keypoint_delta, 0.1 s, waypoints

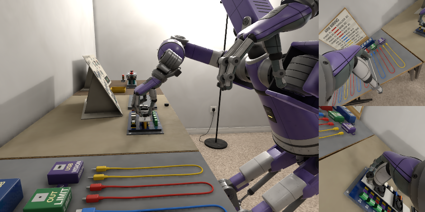R -53 236 768, 0 100 0, -95 0 -31, 18, tips 15 29 124, 24 63 126, 7 62 125, -10 43 56. L 178 58 394, 0 100 0, 99 0 11, 96, tips 15 12 123, 21 -106 124, 4 -106 125, -13 -107 122. Base. Camera 317, 0 26 96, 100 -1 0

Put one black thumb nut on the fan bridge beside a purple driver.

R500503501486500495515500505t501510497i499493498m500496498r500500500 L500500500500500500499499502t500500500m500500500 B501500500
